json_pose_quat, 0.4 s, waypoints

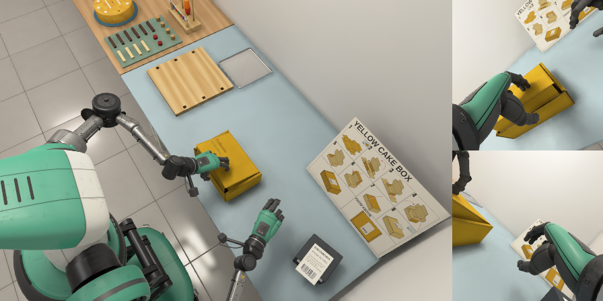R 591 -191 880, 67 26 -70, 61 34 71, 47, tips 15 16 124, 23 78 126, 6 78 125, -10 40 66, -22 40 59. L 513 40 873, 23 -2 -97, -97 8 -23, 64, tips 15 -8 124, 24 -86 126, 6 -87 125, -9 -40 66, -21 -39 60. Base. Camera 263 -405 1965, 27 40 -88, 83 -56 -1
{"right": {"position": [0.591, -0.191, 0.880], "rotation": [0.236, 0.485, 0.783, 0.310], "gripper": 0.047, "thumb": [0.015, 0.016, 0.124], "index": [0.023, 0.078, 0.126], "middle": [0.006, 0.078, 0.125], "ring": [-0.010, 0.040, 0.066], "little": [-0.022, 0.040, 0.059]}, "left": {"position": [0.513, 0.040, 0.873], "rotation": [0.078, -0.672, 0.731, -0.086], "gripper": 0.064, "thumb": [0.015, -0.008, 0.124], "index": [0.024, -0.086, 0.126], "middle": [0.006, -0.087, 0.125], "ring": [-0.009, -0.040, 0.066], "little": [-0.021, -0.039, 0.060]}, "base": [0.000, 0.000, 0.000]}

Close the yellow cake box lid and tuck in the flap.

{"right": {"position": [0.544, -0.279, 0.890], "rotation": [0.311, 0.526, 0.715, 0.340], "little": [-0.021, 0.040, 0.059]}, "left": {"position": [0.498, 0.040, 0.859], "rotation": [0.014, -0.676, 0.736, -0.013], "gripper": 0.060, "index": [0.024, -0.085, 0.126], "middle": [0.007, -0.084, 0.125], "little": [-0.022, -0.039, 0.059]}, "base": [0.000, 0.000, 0.001]}
